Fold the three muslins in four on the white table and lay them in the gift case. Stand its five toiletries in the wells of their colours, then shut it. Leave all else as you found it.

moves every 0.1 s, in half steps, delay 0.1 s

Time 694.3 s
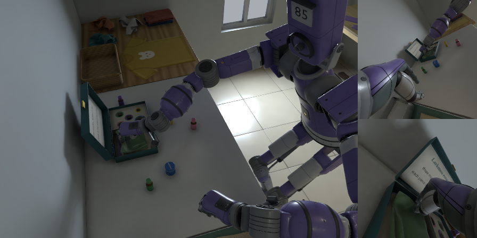C547 R429732438461589523408461496000t513539625i517553626m506545565r490542558e523676479 L516697338480597517575526439013t515473624i515433626m506456574r490460566e614671317

Rt502487499i498516500m500500506r500499506
R500500500i499513499m500500502r500499505
Rt500494500i500505499m500500502
Rm500500502
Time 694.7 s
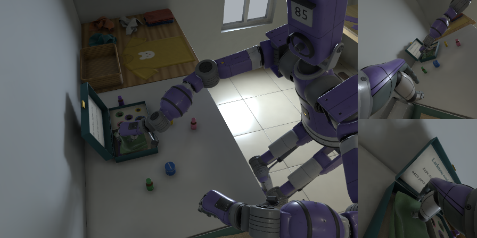C547 R429732438461589523408461496014t515527624i515568625m506544571r490540565e523676478 L516697338480597517575526439013t515473624i515433626m506456574r490460566e614671317

hold
Rm500500502
hold
Rm500499501
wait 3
R500498500
hold
R500492500
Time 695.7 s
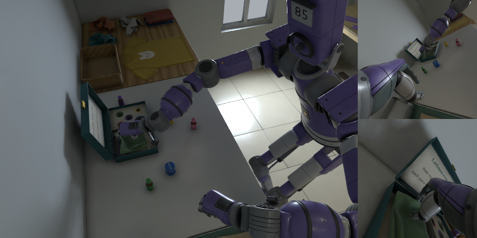C547 R429732438461589523408461496015t515525624i515568625m507543574r490540566e523676478 L516697338480597517575526439013t515473624i515433626m506456574r490460566e614671317

R500482500498498499500
R500474500499498497500
R502468501499498497500
R504464500499494494500
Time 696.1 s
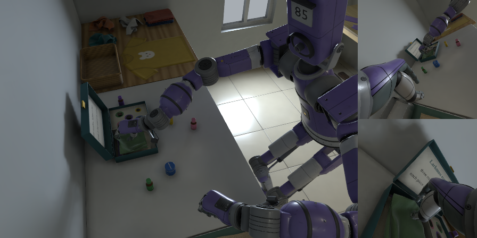C547 R429728438462590522408462495015t515525624i515568625m507543574r490540566e523674480 L516697338480597517575526439013t515473624i515433626m506456574r490460566e614671317

R507462504498488492500e494468539
R513460506498486489500e493464543
R519458507494486487500e498466551
R525452509494484487500e500466555
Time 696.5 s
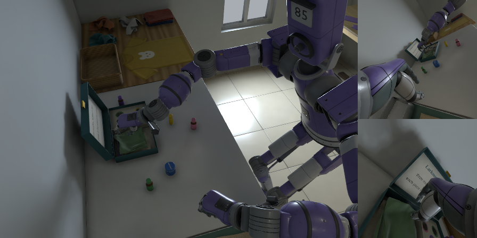C547 R431720439465592518406467489015t515526624i515568625m507543574r490540566e521668488 L516697338480597517575526439013t515473624i515433626m506456574r490460566e614671317

R530450510496484488500
R533446512496484488500
R537442512495484485500
R531454511496488488500
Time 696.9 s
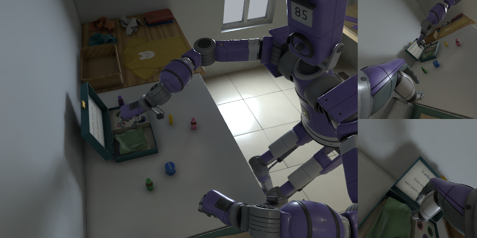C547 R438709441472595511406475478015t515526624i515568625m507543574r490540566e522661499 L516697338480597517575526439013t515473624i515433626m506456574r490460566e614671317

R516480505
hold
hold
hold
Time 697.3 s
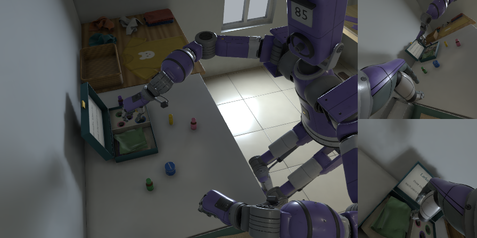C547 R442703442476597508406479474015t515526624i515568625m507543574r490540566e523657505 L516697338480597517575526439013t515473624i515433626m506456574r490460566e614671317

Rt500499500i500502501m500500501
Rt500491502i500510503m499501510
Rt500478502i503522502m498515535
Rt500470500i506529499m497543547
Rt500473497i505523497m499557536
